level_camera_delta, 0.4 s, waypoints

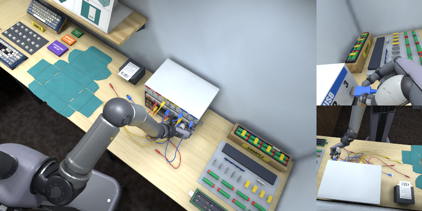R 204 941 380, 53 44 72, 73 18 -66, 2, tips 5 30 103, 13 50 105, 5 38 53, -8 36 47. Base. Camera 1130, 5 89 45, 100 -5 0

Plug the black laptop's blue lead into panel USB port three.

R502498507503501501498t511528486i507469483m500500500r500500500 B500500500
